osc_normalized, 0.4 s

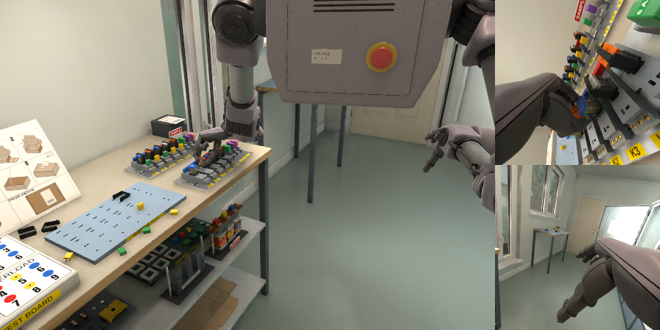R 316 -239 211, 45 38 -81, 89 -17 42, 96, tips 15 -12 123, 26 105 124, 5 106 125, -16 106 122, -40 102 103. L 428 506 66, -56 23 -80, -21 -97 -13, 23, tips 15 -28 124, 22 -66 125, 5 -66 125, -11 -40 64, -27 -38 59. Base. Camera -742 -9 655, 86 25 -44, 27 -96 -3

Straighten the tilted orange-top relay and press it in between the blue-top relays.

[0.000, 0.000, 0.000, 0.000, 0.000, 0.000, -1.00, 0.000, 0.000, 0.000, 0.000, 0.000, 0.000, 0.000, 0.000, 0.000, 0.000, 0.000, 0.000, 0.000, 0.000, 0.000, 0.000, 0.000, 0.000, 0.000, 0.000, 0.000, 0.86, 0.013, -0.062, -0.045, -0.006, 0.052, -0.027, 0.000, 0.050, -0.027, 0.000, 0.000, -0.017, 0.000, 0.000, -0.013, 0.000, 0.000, 0.000]
